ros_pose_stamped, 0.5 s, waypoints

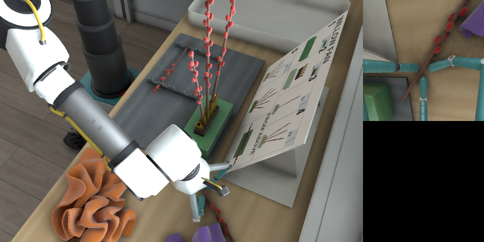R 612 -496 -16, 15 21 -97, -65 -72 -26, 22, tips 0 -17 167, 15 9 167, -15 8 168. Camera 710 -836 788, -24 53 -81, 92 38 -2
pose: {position: {x: 0.6122, y: -0.4963, z: -0.0162}, orientation: {x: -0.926, y: 0.353, z: -0.031, w: 0.128}}
gripper: {position: 0.0218}
thumb: {thumb_x: 0.0000, thumb_y: -0.0171, thumb_z: 0.1673}
index: {index_x: 0.0153, index_y: 0.0090, index_z: 0.1675}
middle: {middle_x: -0.0149, middle_y: 0.0084, middle_z: 0.1679}

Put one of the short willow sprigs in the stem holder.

pose: {position: {x: 0.6108, y: -0.4955, z: -0.0147}, orientation: {x: -0.926, y: 0.353, z: -0.031, w: 0.127}}
gripper: {position: 0.0063}
thumb: {thumb_x: 0.0000, thumb_y: -0.0130, thumb_z: 0.1676}
index: {index_x: 0.0061, index_y: 0.0037, index_z: 0.1676}
middle: {middle_x: -0.0082, middle_y: 0.0044, middle_z: 0.1678}
